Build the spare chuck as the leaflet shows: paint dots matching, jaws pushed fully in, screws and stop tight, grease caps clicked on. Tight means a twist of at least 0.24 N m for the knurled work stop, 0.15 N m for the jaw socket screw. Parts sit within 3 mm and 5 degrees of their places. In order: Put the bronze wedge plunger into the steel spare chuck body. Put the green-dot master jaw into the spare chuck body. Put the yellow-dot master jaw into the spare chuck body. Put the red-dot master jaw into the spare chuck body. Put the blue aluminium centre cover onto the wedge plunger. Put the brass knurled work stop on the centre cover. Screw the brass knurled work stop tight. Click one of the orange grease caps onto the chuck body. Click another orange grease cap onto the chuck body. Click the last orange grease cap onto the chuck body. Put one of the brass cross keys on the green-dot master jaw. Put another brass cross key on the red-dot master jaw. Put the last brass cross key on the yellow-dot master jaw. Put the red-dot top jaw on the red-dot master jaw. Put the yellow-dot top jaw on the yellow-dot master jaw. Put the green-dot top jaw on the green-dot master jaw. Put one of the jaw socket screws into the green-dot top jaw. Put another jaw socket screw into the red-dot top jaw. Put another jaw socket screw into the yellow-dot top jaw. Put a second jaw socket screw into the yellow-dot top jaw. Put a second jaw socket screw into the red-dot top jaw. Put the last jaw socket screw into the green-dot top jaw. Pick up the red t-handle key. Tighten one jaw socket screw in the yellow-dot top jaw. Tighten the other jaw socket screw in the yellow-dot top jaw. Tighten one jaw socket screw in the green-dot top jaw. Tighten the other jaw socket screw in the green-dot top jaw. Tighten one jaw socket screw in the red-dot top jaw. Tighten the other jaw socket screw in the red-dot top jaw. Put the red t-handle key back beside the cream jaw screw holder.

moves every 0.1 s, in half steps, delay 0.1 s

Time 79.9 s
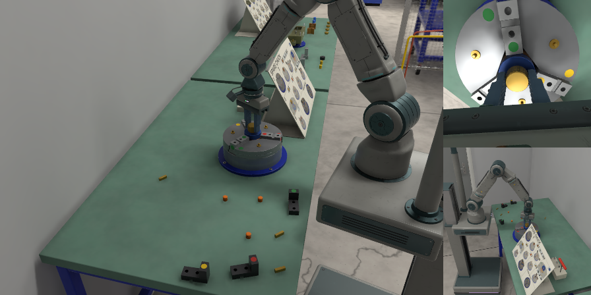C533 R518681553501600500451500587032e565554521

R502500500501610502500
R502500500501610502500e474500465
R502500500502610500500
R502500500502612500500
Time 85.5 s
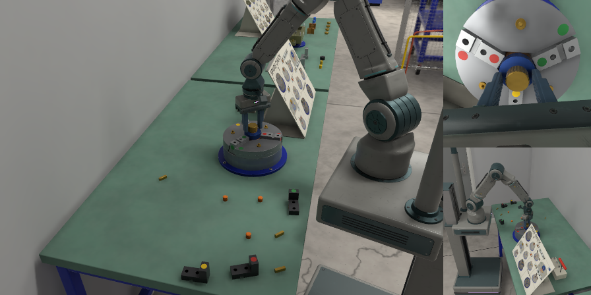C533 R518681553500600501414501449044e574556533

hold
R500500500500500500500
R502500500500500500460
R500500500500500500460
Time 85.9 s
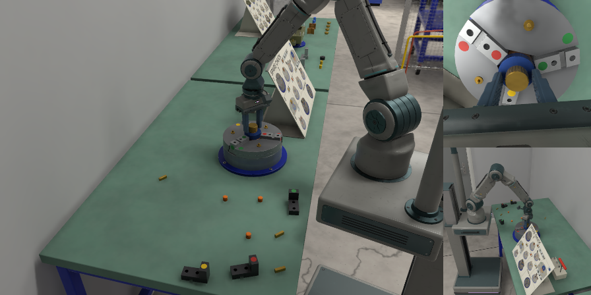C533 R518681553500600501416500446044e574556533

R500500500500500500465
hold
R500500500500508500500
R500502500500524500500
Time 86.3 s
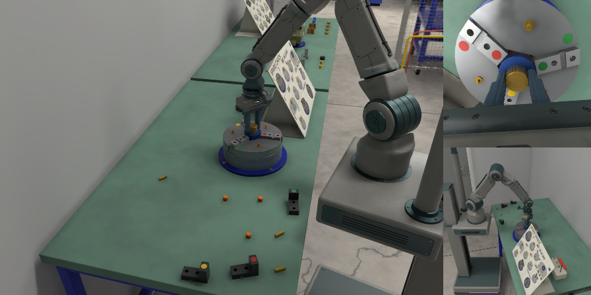C533 R518681553500600501416500446032e574556533

R500502500500550500500
R500502500500582502500
R500502500500604502500
R500502500500612502500
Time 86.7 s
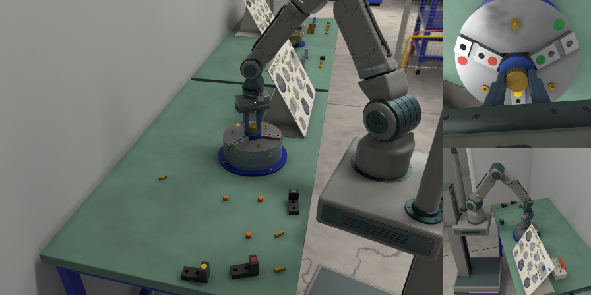C533 R518681553500600501401500490032e571555529

R500502500500612502500
R500502500500612502500
R500502500501612502500
R500502500501612502500
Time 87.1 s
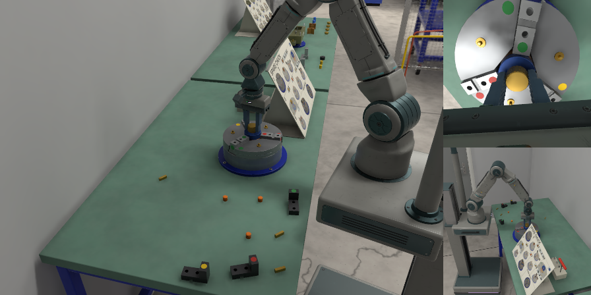C533 R518681553500600500426500568032e566555523

R502502500501610502500
R502502500501610502500
R502500500502610500500e474500465
R502500500502612500500
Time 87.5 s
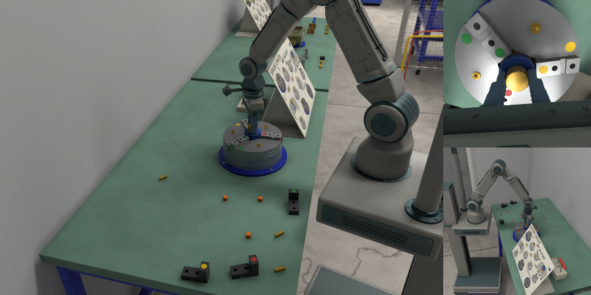C533 R518681553500600500501500600032e562555517

R502500500502612500500
R500500500500610500500
R500500500500610500500
R500500500500610502500
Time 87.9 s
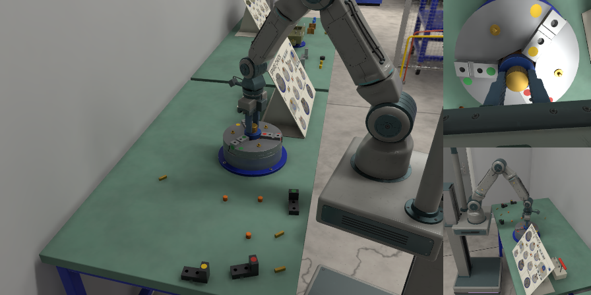C533 R518681553500600501568500573032e558555512

R500500500500610502500
R500500500500610502500
R500500500500612502500
R500500500501612502500
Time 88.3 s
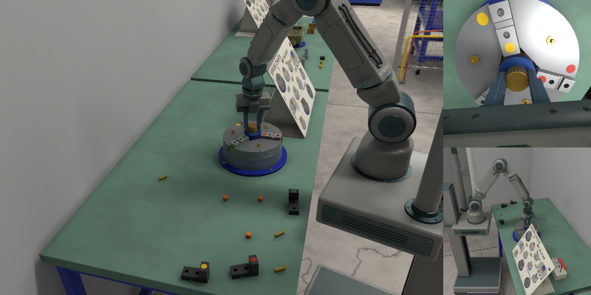C533 R518681553500600500599500489032e551557504

R500500500501610502500
R500498500501610502500e472514464
R500498500501610502500
R498498500501610502500
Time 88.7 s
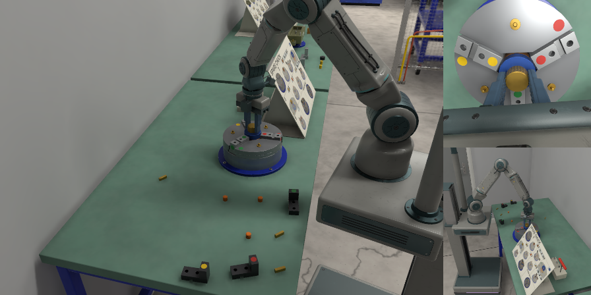C533 R518681553501600500558500418032e545560497

R498498500501610502500
R498498500501610502500
R498498501502586500500
R498498501502542500500
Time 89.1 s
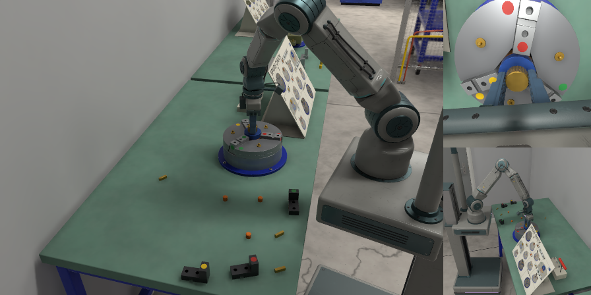C533 R518681553500600500480500402032e540564491

hold
hold
R498498501502498500512
hold
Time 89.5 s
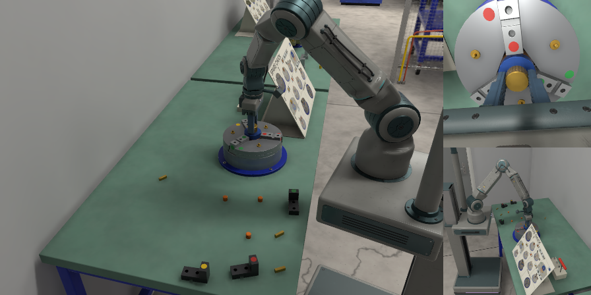C533 R518681553500600500470500405032e540565490

hold
hold
R502500499500492500500
R502500500500456500500
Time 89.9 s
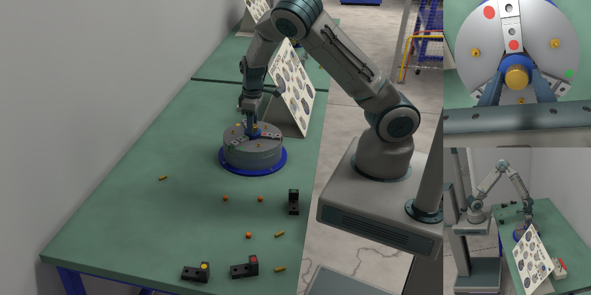C533 R518681553500600501470501404044e540564490

R502500500500418498500
R500500500500400498500
R500500500500398500500
R500500500500398500500
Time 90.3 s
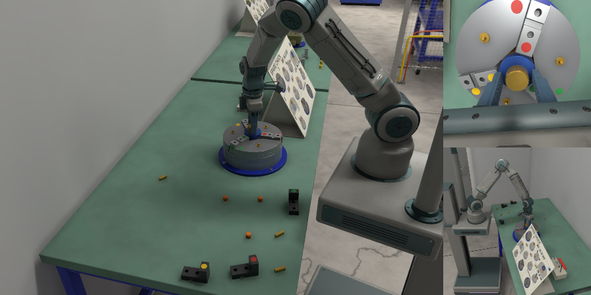C533 R518681553500600501531501405044e545560496

R502500500500398500500
R500500500500396498500
R500498500500396498500
R500500500500398500500
